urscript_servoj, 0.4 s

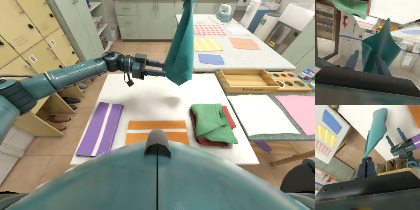R joints 123 20 -92 70 -81 90 -8, 568 -85 1271, 43 6 -90, -78 53 -34, 4. L joints 72 35 -82 82 -24 43 -85, 519 -23 1050, -1 -99 -16, 100 -1 0, 50. Torso joints 414. Base. Head 0 52. Camera 105 0 1335, 62 0 -78, 0 -100 0
servoj([2.1548, 0.3476, -1.6078, 1.2243, -1.4140, 1.5756, -0.1364]) # right
rq_move(247) # right
servoj([1.2583, 0.6035, -1.4253, 1.4390, -0.4177, 0.7568, -1.4900]) # left
rq_move(140) # left
set_torso([0.414])
set_base([0.000, 0.000, 0.0000])
set_head([-0.0013, 0.9009])

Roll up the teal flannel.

rq_move(241) # right
servoj([1.2602, 0.5162, -1.4376, 1.4152, -0.4440, 0.6932, -1.4672]) # left
